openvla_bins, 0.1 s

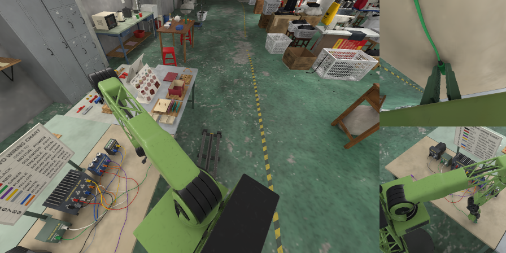R -289 241 1193, 9 36 93, -97 -19 17, 12. Base. Camera 1062, 0 -66 -75

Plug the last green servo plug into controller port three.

128 126 126 128 128 127 0 128 128 128
